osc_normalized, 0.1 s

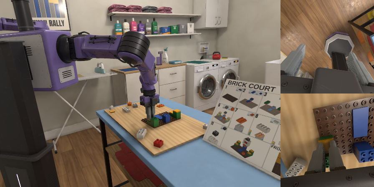R 243 -490 60, 1 -1 -100, 73 -68 1, 14. L 474 297 387, 0 0 -100, 0 -100 0, 94. Camera -641 -679 444, 93 25 -27, 24 -97 -6

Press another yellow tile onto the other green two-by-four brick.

[0.000, 0.000, 0.000, 0.000, 0.000, 0.000, 0.70, 0.000, 0.000, 0.000, 0.000, 0.000, 0.000, -1.00]
